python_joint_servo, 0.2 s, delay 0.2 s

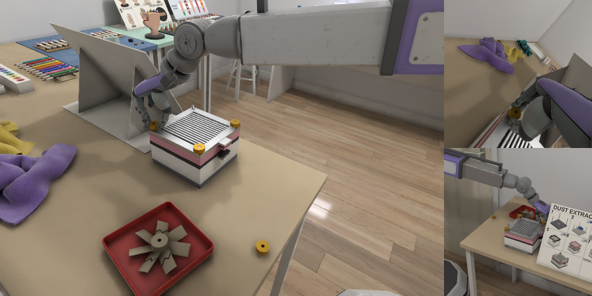R joints -7 80 188 2 -44 -3, 810 114 880, -1 0 -100, 99 16 -1, 17, tips 13 29 121, 23 61 123, 7 61 123, -7 29 64, -17 31 56. Torso joints 695. Base. Camera 391 517 1216, 40 -71 -58, -85 -52 5
arm.servo_j([-0.121, 1.402, 0.188, 0.040, -0.769, -0.058])
arm.gripper.move(0.017)
arm.move_thumb(0.013, 0.029, 0.121)
arm.move_index(0.023, 0.061, 0.123)
arm.move_middle(0.007, 0.061, 0.123)
arm.move_ring(-0.007, 0.029, 0.064)
arm.move_little(-0.017, 0.031, 0.056)
torso.move(0.695)
base.move(0.000, 0.000, 0.000)

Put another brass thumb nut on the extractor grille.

arm.servo_j([-0.249, 1.406, 0.213, -0.570, -1.052, 1.097])
arm.gripper.move(0.002)
arm.move_thumb(0.018, 0.048, 0.115)
arm.move_index(0.022, 0.052, 0.120)
arm.move_middle(0.006, 0.050, 0.118)
arm.move_ring(-0.008, 0.029, 0.063)
arm.move_little(-0.016, 0.031, 0.057)
